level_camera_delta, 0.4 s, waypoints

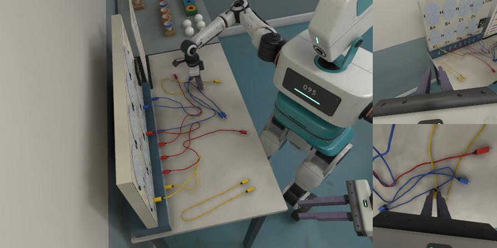R -7 1064 1017, 18 98 0, 1 0 100, 12. L 266 780 251, -85 50 14, 17 0 99, 24. Base. Camera 1087, -6 81 59, 100 8 0

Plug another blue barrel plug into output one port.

R497503501500500500488 L500500500 B500500500
